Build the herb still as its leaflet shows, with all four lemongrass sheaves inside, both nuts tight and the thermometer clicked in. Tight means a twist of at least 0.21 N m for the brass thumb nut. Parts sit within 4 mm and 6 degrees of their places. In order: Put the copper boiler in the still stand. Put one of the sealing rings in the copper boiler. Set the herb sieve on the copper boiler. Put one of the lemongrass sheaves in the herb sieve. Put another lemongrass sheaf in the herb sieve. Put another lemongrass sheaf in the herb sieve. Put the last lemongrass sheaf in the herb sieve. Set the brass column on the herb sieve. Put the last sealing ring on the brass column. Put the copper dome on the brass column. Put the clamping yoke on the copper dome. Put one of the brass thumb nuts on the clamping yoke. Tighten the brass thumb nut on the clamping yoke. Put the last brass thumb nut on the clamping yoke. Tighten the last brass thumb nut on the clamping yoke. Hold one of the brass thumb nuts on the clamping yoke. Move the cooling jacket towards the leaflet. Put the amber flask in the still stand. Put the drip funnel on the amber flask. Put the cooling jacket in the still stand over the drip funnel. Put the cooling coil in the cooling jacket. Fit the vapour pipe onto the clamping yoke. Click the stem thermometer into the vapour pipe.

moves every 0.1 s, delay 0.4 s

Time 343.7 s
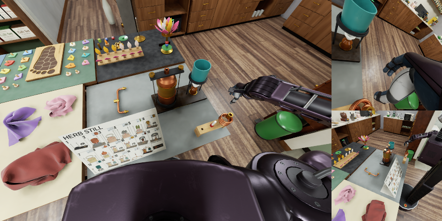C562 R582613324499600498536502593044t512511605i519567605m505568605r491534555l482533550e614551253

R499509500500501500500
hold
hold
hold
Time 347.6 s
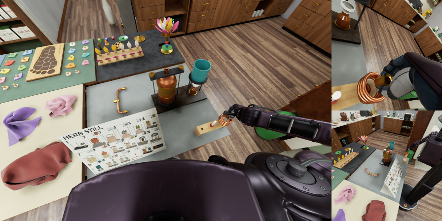C562 R586636314500600499543501590018t513524604i520554605m505554605r492534553l483533548e614554251

R499470500
R499458499r500501498l500501498
R499456499
R499466500
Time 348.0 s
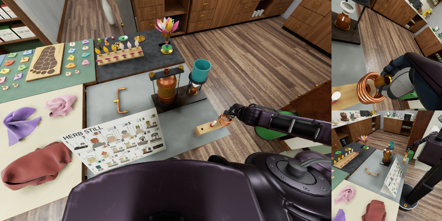C562 R586633314500600499543501590018t513523605i520553605m505554605r492534550l482533545e614552250

R499483500r500501498l500501499
hold
hold
hold
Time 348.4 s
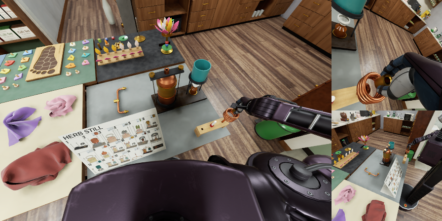C562 R587618314500600500543500590018t513523605i520553605m505554605r492535548l482534544e615547245

hold
R491484515500498500500
R483469530500495500500
R480461538500493500500
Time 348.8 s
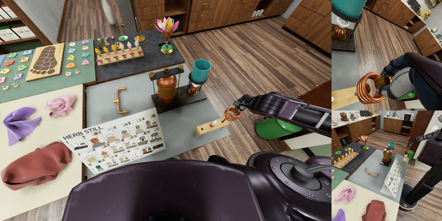C562 R587616314500600499543501590018t513523605i520553605m505554605r492536547l482535543e615546243

R480461539500493500500
R480462537501493500500
R480461537501493500500e492504535
R480462536501493500500e489501536
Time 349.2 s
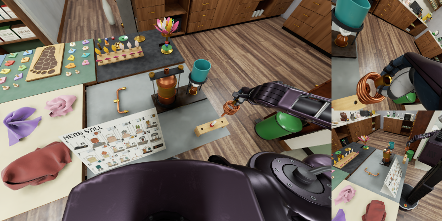C562 R582606324500600499538501592018t513523605i520553605m505554605r492536547l482535543e615548250

R480461537500493500500e488498536
R480462536500493500500e485492538
R480461537501493500500
R480462536501493499500
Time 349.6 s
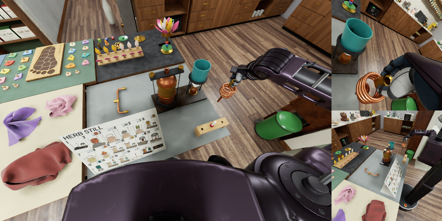C562 R575593337500600500530500595018t513523605i520553605m505554605r492536547l482535543e612551261

R480462536501493499500e479469530
R480462536501493500500e478460526
R480461536501493500500e474461525
R479467538501493500500e469466526
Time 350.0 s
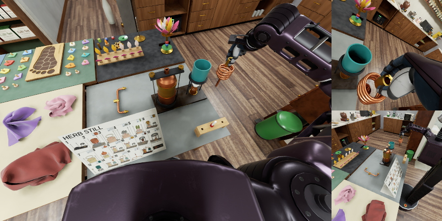C562 R566575355499600499518501598018t513523605i520553605m505554605r492536547l482535543e604547280

R479476539501494500500e466472526
R482502534501494500500e473489521
R486528525501493500500e485510515
R493545513501493500500e498525508
